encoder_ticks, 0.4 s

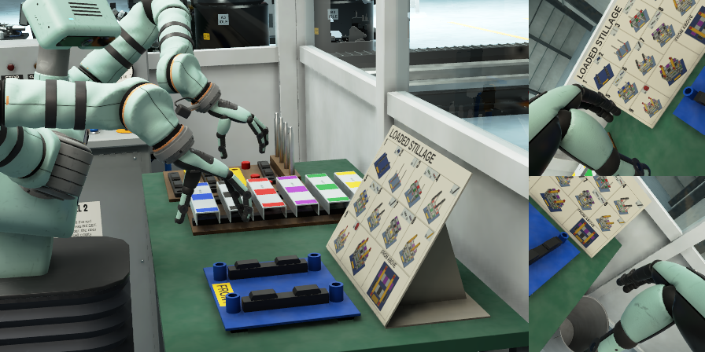R joints 78 147 -65 131 133 -55 22, 334 -446 245, -1 0 -100, 100 0 -1, 81, tips 13 -10 103, 18 89 104, 3 90 105. L joints 144 40 -100 119 107 -87 126, 439 -19 243, 15 13 -98, -98 13 -13, 65, tips 13 0 105, 18 -77 106, 3 -79 105. Torso joints 190. Base. Camera 227 -1733 648, 14 96 -26, 99 -15 -3
2930,3721,1304,3537,3556,1424,2293,81,13,-10,103,18,89,104,3,90,105,3690,2504,910,3398,3264,1054,3483,65,13,0,105,18,-77,106,3,-79,105,190,0,0,2048

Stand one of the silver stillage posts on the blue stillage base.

2930,3720,1304,3537,3555,1424,2293,81,13,-10,103,18,89,104,3,90,105,3642,2597,866,3464,3073,1034,3366,30,13,-19,105,18,-60,106,3,-59,105,190,0,0,2048
